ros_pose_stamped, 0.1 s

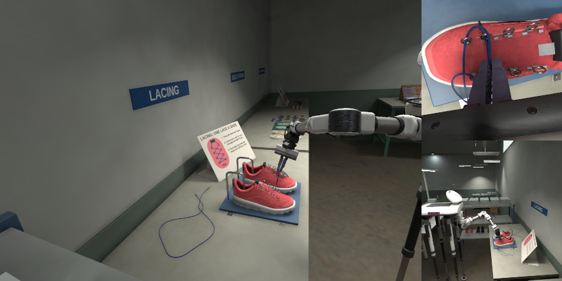R 765 -30 112, 29 33 -90, 95 2 32, 4. Base. Camera 659 1025 639, 40 -86 -32, -92 -39 -9
pose: {position: {x: 0.7653, y: -0.0302, z: 0.1116}, orientation: {x: -0.661, y: -0.715, z: -0.227, w: 0.005}}
gripper: {position: 0.0036}
base: {forward: 0.0000, left: 0.0000, turn_left: 0.000}

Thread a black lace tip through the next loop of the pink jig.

pose: {position: {x: 0.7653, y: -0.0306, z: 0.1113}, orientation: {x: -0.661, y: -0.715, z: -0.228, w: 0.005}}
gripper: {position: 0.0136}
